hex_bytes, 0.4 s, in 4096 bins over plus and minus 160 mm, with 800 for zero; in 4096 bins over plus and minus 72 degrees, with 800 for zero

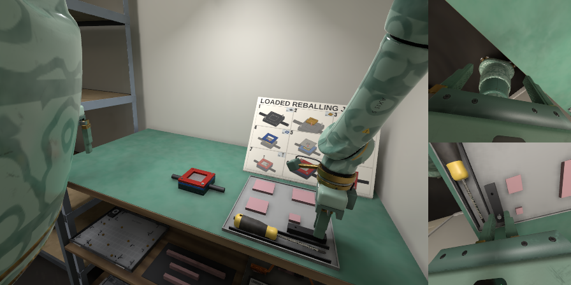R 259 336 376, -1 100 0, 44 1 90, 20. L -408 238 541, 0 100 0, 99 0 11, 110. Base. Camera 1190, 2 35 94, 100 -5 0

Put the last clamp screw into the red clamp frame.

7FD802800800800800FFF800800800800800800000800800800
